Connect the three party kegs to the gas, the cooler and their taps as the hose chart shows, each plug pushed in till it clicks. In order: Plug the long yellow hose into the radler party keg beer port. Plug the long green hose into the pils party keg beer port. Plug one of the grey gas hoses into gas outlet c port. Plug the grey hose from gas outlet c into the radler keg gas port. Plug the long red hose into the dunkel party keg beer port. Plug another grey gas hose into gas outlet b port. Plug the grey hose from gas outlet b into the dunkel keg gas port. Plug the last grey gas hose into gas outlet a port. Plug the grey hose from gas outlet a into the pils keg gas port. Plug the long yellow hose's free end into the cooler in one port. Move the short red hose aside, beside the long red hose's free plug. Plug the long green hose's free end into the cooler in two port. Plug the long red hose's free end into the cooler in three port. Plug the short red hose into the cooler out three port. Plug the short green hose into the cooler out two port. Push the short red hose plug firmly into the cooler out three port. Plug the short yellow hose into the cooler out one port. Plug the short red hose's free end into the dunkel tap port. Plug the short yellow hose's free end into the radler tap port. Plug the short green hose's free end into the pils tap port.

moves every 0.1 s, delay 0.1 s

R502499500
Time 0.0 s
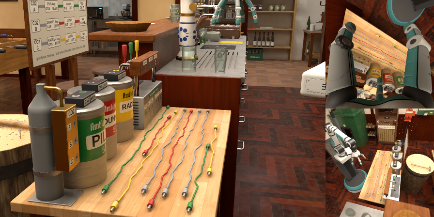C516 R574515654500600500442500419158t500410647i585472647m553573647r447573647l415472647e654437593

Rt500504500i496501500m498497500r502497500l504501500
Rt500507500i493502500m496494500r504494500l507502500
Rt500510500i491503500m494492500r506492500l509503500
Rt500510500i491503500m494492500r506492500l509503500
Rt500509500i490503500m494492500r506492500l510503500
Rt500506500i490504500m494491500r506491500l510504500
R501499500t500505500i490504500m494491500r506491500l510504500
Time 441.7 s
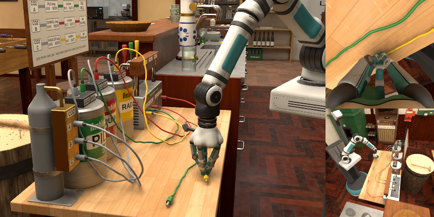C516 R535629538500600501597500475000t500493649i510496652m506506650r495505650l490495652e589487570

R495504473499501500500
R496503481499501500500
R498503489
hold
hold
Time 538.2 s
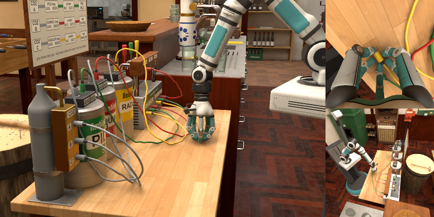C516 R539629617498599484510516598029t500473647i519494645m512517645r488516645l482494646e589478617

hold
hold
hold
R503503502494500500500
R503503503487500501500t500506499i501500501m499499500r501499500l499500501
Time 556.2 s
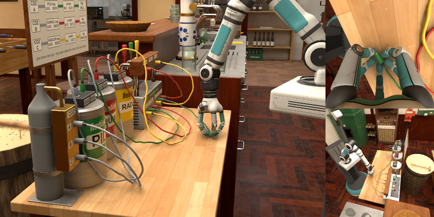C516 R551630631503599484485516598028t500474646i518494644m512516644r488516644l482494644e593477626

R501502503494500499500t500504499i501500500r501500500l499500500
R501502504486500498500t500503499i502500501m501501501r500501501l498500501
R501501505483500498500t500502500i503499501m501502501
R501499503483500498500t500501500r499502501l498499501
R501499503482500497500m501503502r498503502
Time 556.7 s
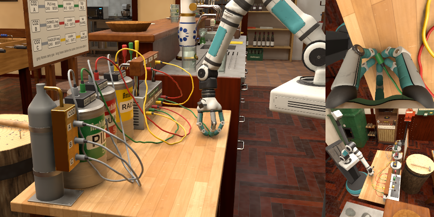C516 R551630633505595468486532594026t500476646i519494645m512515644r488515644l480494645e591480632

R501500503482500497500
R501500503482500498500
R501500502482500498500
R501501502482500497500
R501502502483500497500i501500501r500503502l499500501
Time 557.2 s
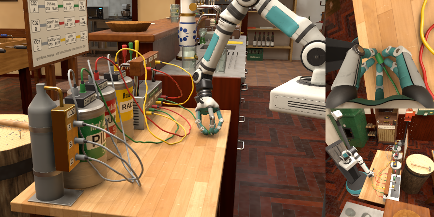C516 R551629634509579440488561578027t500476646i521493645m512516644r488516644l479493645e588490644

R501501501489500499500m502503502
R502502499495500500500r500503501
R502502498i499500500l501500500
hold
hold
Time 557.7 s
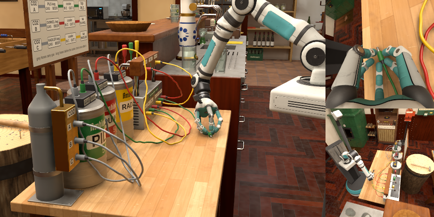C516 R551628634510569428489572568025t500476646i522493646m512515644r488514644l478493646e586497649

Rt500503499i495502498m498500500r502500500l505502498
Rt500508496i489504494m494494496r506494496l511504494
Rt500513494i483506490m490489492r510489492l517506490
Rt500511495i486505492m491490492r510490492l514505492
Rt500507497i491503495m491492493r509492493l509503495
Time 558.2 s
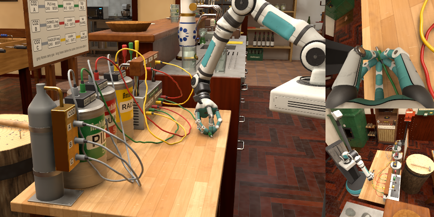C516 R551629634510569428490573568014t500484642i512496641m510510642r490510642l489496641e586497649

Rm491492494r509492494
Rt500505498i492503496l507503496
Rr510492494
Rm490492493r510491493l508503496
Rt500506497i492503495
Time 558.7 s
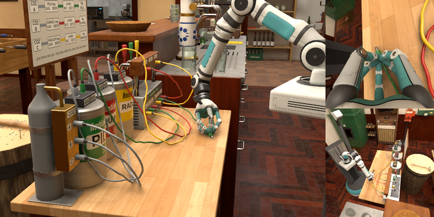C516 R551629634511568428490573567010t500488642i509497640m510509642r490509642l491497640e586498650

Ri491503495m490491493l509504495
hold
Rt500506497m490491492r511490492
Ri491504494l509504494
Rt500507497i490504494m489490492l510504494
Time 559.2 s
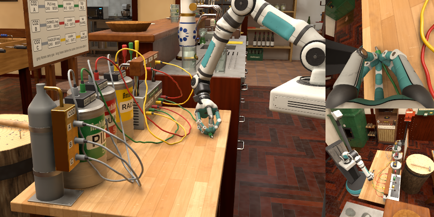C516 R551629634511568428490573567009t500488642i509497641m510509643r490509643l492497641e586498650

hold
Rt500507496
Rt500508496i489504494r512489491l511504494
Rm489489491
Ri489504493l511504493
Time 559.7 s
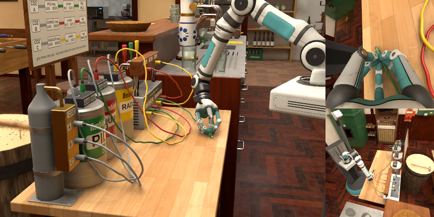C516 R551629634511568428490573567009t500488643i509497642m510509644r490509644l492497642e586498650

Rt500508495i488504492m488489490r512488490
Rt500509495l512504492
hold
hold
hold
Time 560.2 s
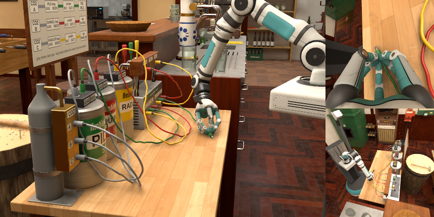C516 R551629634511568428490573567009t500489644i508497642m510508644r490508644l492497642e586498650

Rm488488490
hold
hold
hold
Rl512505492
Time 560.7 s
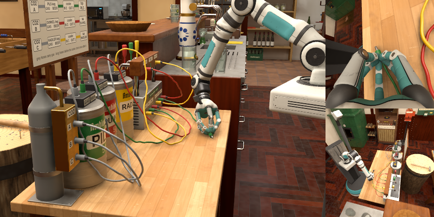C516 R551629634511568428490573567008t500489644i508497642m510508644r490508644l492497642e586498650

hold
hold
hold
hold
hold
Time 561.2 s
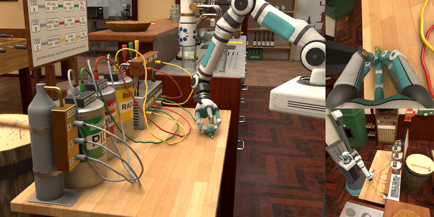C516 R551629634511568428490573567008t500489644i508497642m510508644r490508644l492497642e586498650

hold
hold
hold
hold
hold
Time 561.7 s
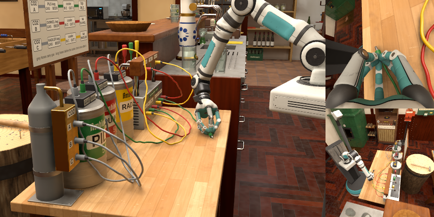C516 R551629634511568428490573567008t500489644i508497642m510508644r490508644l492497642e586498650

hold
hold
hold
hold
hold
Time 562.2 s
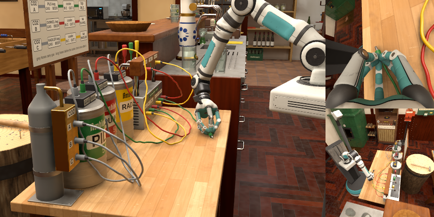C516 R551629634511568428490573567008t500489644i508497642m510508644r490508644l492497642e586498650

hold
hold
hold
hold
hold
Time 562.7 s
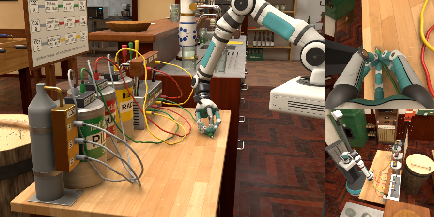C516 R551629634511568428490573567008t500489644i508497642m510508644r490508644l492497642e586498650

hold
hold
hold
hold
R501498499
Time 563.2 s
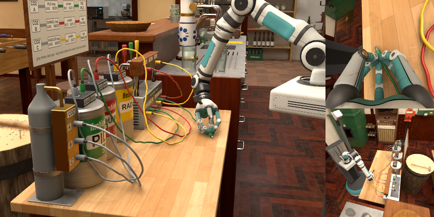C516 R551629634511568428490573567008t500489644i508497642m510508644r490508644l492497642e586498650

R501494499
R501488500
R501482500
R501477500
R501475500
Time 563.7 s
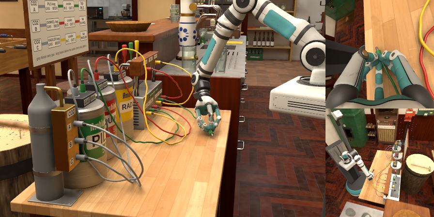C516 R551624634511568428490573568008t500489644i508497642m510508644r490508644l492497642e588494648

R501479501
R501489500
hold
R501499500
hold
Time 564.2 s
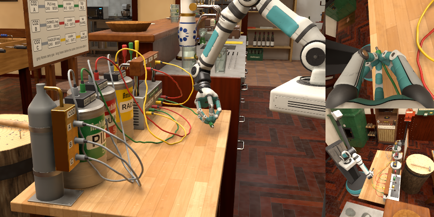C516 R551617634511568428490573568008t500489644i508497642m510508644r490508644l492497642e591489646

hold
hold
hold
hold
hold
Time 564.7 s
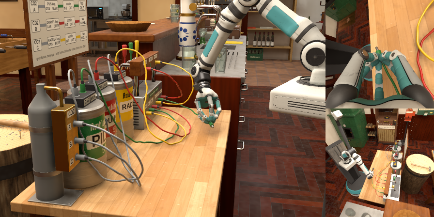C516 R551616634511568428490573567008t500489644i508497642m510508644r490508644l492497642e591489646

hold
hold
hold
hold
hold
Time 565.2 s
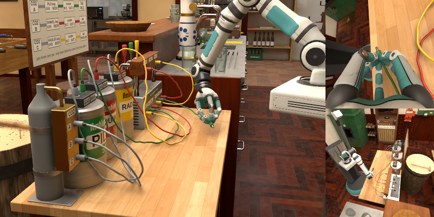C516 R551616634511568428490573567008t500489644i508497642m510508644r490508644l492497642e591489646

hold
hold
hold
hold
hold
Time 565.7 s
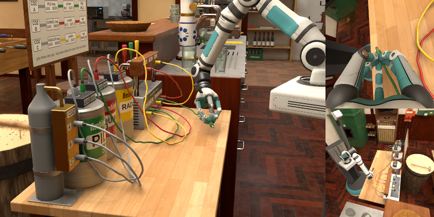C516 R551616634511568428490573567008t500489644i508497642m510508644r490508644l492497642e591489646

hold
hold
hold
hold
hold
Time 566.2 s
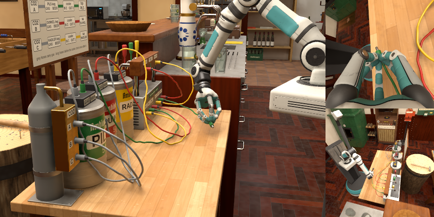C516 R551616634511568428490573567008t500489644i508497642m510508644r490508644l492497642e591489646

hold
hold
hold
hold
hold
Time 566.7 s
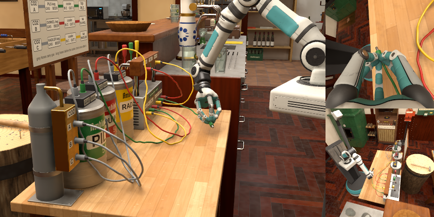C516 R551616634511568428490573567008t500489644i508497642m510508644r490508644l492497642e591489646

hold
hold
hold
hold
hold
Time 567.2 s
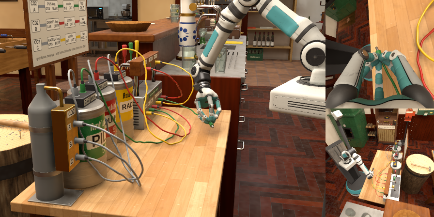C516 R551616634511568428490573567008t500489644i508497642m510508644r490508644l492497642e591489646

hold
hold
hold
hold
hold
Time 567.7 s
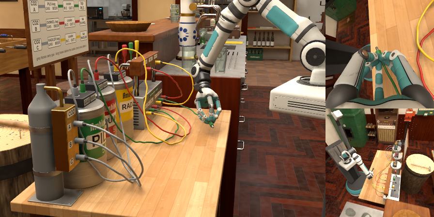C516 R551616634511568428490573567008t500489644i508497642m510508644r490508644l492497642e591489646

hold
hold
hold
hold
hold
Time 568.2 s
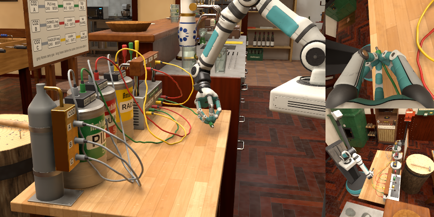C516 R551616634511568428490573567008t500489644i508497642m510508644r490508644l492497642e591489646

hold
hold
hold
hold
R501511500
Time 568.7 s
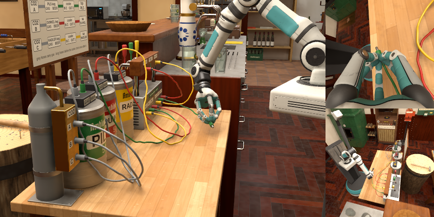C516 R551616634511568428490573567008t500489644i508497642m510508644r490508644l492497642e591489646

R501522500
R501527500
R501524500
R502514500
R501504500
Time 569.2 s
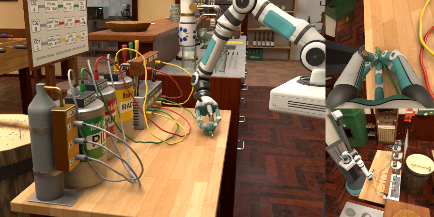C516 R551627634511568427490573567008t500489644i508497642m510508644r490508644l492497642e586496649

hold
hold
hold
Rt500508495i490504493m489490491r511489490l510504493
Rt500501499i498501498m494497496r506496496l502501498
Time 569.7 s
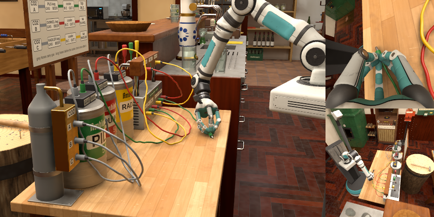C516 R551628634511568428490573567008t500489644i508497642m510508644r490508644l492497642e586497649

Rt500493502i508498503m500506501r500505501l492498503
Rt500490503i513496505m503509503r497509503l487496505
Rm503510502r497509502
Rm503508502r497508501
R501499501r498507501
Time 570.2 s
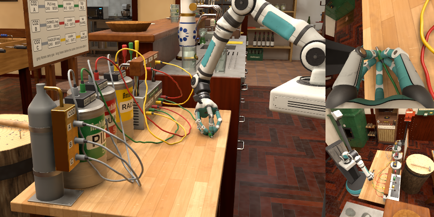C516 R551628634511568428490573567022t500480646i518494646m512515646r488514646l482494646e586497649

Ri501500500m502506502r498507502l499500500
Rm502506502
Rr498506502
R501500500
Rm501506502
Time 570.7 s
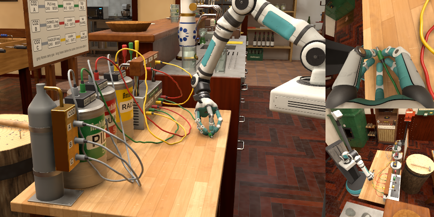C516 R551628634511568428490573568027t500478647i521493647m513517646r487517646l480493647e586497649

R501499501
R501498501r499506502
R502495500r499505502
R502491500
R501487500t500497500i503499500m502502500r498503500l497499500
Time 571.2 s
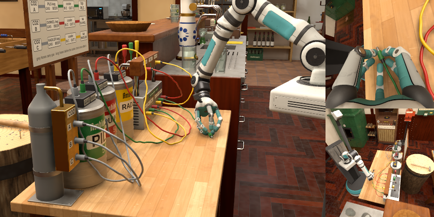C516 R551627634511568428490573568032t500478647i521493647m513521647r486521647l479493647e587496649

R501485500t500493500i506498500m503502499r497502499l493498500
R502487500t500490500i509497500m505504499r496503499l490497500
R501489500i508498500r496503499
R501492500
R501496500
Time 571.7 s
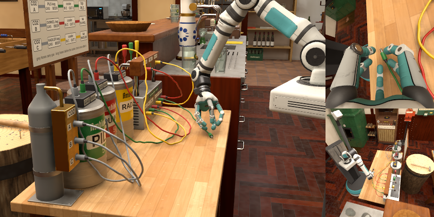C516 R551620634511568428490573568046t500469647i528491647m518525647r482525647l471491647e589491647

hold
hold
R503494498506500500500
R506489496512500501500
R507486494516500501500
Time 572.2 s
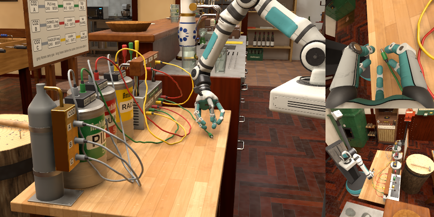C516 R551619634511571430490571570049t500468647i531490647m519527647r481526646l469490647e590489645

R507486495518500501500
R504487496518501502500
R501489498518501503500
R499492500518500503500
R498494500518500503500
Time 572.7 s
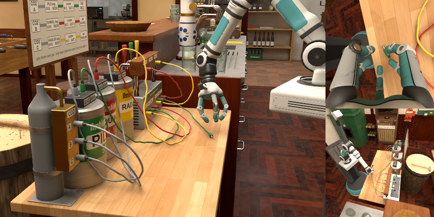C516 R553613632507589456489545589049t500468647i531490647m519527647r481526646l469490647e600474631

R497496500517501503500
R497499501515501503500
R498504501513500502500
R499509499510500502500
R500513498505500502500
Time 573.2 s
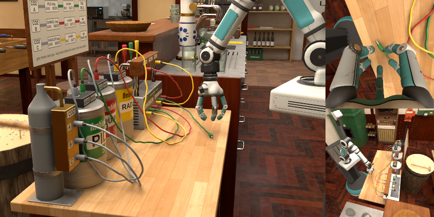C516 R551613633503599484488516598049t500468647i531490647m519527647r481526646l469490647e605468622

R501515498
R501512499
R501507499
R502503500
R502501500
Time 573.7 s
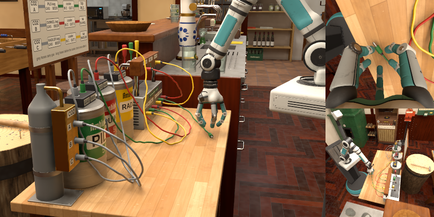C516 R551619632501599489488512599049t500468647i531490647m519527647r481526646l469490647e601470622

hold
hold
R502510499500501500500
R502519499500502500500
R502520500
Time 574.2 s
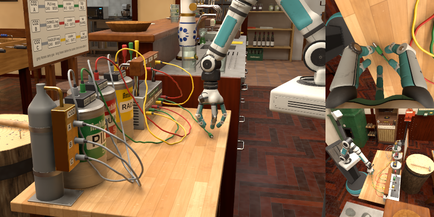C516 R551622632501599489488511599049t500468647i531490647m519527647r481526646l469490647e599471622

R501515500
R501511500
R501507500
hold
R501503501t500502500i498500500m499498500r501499500l502500500
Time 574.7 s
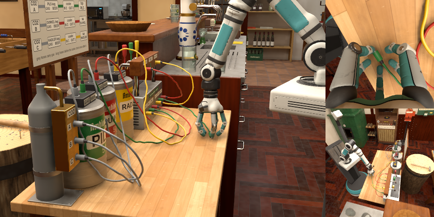C516 R551629632501599488489512599049t500468647i531490647m519527647r481526646l469490647e594476624

Rt500505500i495501500m497495500r503496500l505502500
Rt500509500i492502500m495493500r505493500l508503500
Rt500511500i495502500m497496500r506492500l505502500
R501504501500501500500t500506500i495502500m497495500r503496500l505502500
Rt500508499i495502500m497496500r503496500l505501500
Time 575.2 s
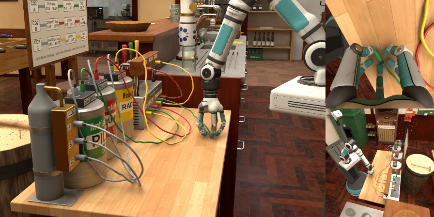C516 R551629632501599487489513599038t500470648i525492647m515521647r485521647l475492647e594476624

R501505503500500500500t500506498i497501499m498497499r501498499l503501499
R501505502500500500500t500509496i494502497m496495497r504495497l506502497
R501505502499500500500t500510496i495502497m497495497r504495497l506502497
Ri496501498r503496498
hold
